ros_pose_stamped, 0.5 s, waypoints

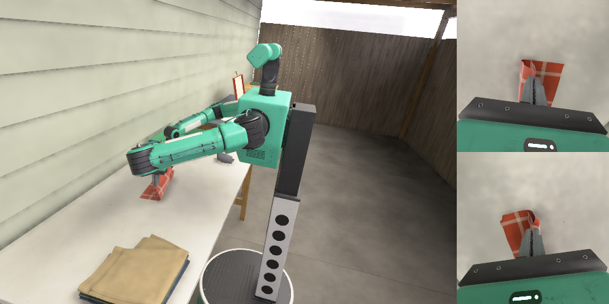R 570 -122 92, 0 -1 -100, -100 -10 0, 3. L 548 104 93, 0 0 -100, 100 8 0, 2. Base. Camera -64 1203 845, 20 -89 -40, -96 -26 10
right_pose: {position: {x: 0.5696, y: -0.1223, z: 0.0917}, orientation: {x: 0.740, y: -0.673, z: 0.003, w: 0.001}}
right_gripper: {position: 0.0027}
left_pose: {position: {x: 0.5484, y: 0.1044, z: 0.0934}, orientation: {x: 0.677, y: 0.736, z: -0.001, w: 0.001}}
left_gripper: {position: 0.0024}
base: {forward: 0.0000, left: 0.0000, turn_left: 0.000}

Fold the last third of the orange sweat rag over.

right_pose: {position: {x: 0.5652, y: -0.1214, z: 0.0917}, orientation: {x: 0.742, y: -0.671, z: 0.000, w: 0.000}}
right_gripper: {position: 0.0000}
left_pose: {position: {x: 0.5465, y: 0.1038, z: 0.0974}, orientation: {x: 0.671, y: 0.741, z: -0.003, w: 0.002}}
left_gripper: {position: 0.0027}
base: {forward: 0.0000, left: -0.0002, turn_left: 0.000}
